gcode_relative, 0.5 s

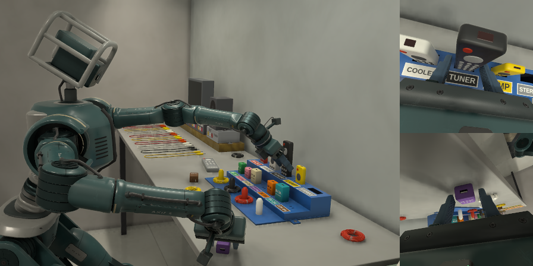R 474 -367 16, 19 68 -71, -96 27 0, 48. L 735 44 97, 66 17 -73, 25 -97 0, 57. Base. Camera 347 -1254 463, 7 98 -19, 100 -7 2

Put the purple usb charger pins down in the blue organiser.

T1 G91 G1 X0.2 Y0.8 Z-2.6 A0.0 B0.0 C0.0 S8.1
T2 G91 G1 X0.0 Y0.0 Z0.0 A0.0 B0.0 C0.0 S75.5
